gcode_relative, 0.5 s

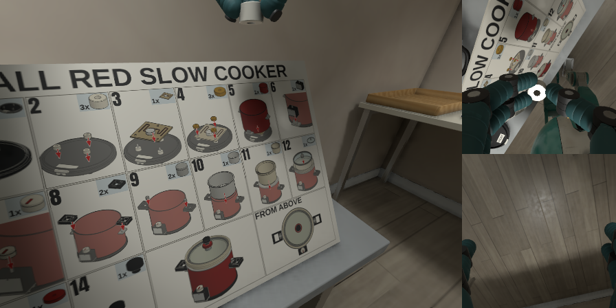R 440 -375 300, 0 0 -100, 71 71 0, 126, tips 0 -75 146, 12 74 147, -12 74 147. L 343 144 313, 0 4 -100, -8 -100 -4, 10, tips 0 15 145, 12 -10 146, -12 -14 146. Base. Head 36 29. Camera 182 53 273, 71 51 -48, 59 -81 0

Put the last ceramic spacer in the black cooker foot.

T2 G91 G1 X0.0 Y0.0 Z0.0 A0.0 B0.0 C0.0 S0.0
T2 M100 (thumb) 0.0 1.3 0.6
T2 M100 (index) 0.0 -1.5 -0.2
T2 M100 (middle) 0.0 -2.0 1.3
M100 (base) -56.0 33.6 0.0
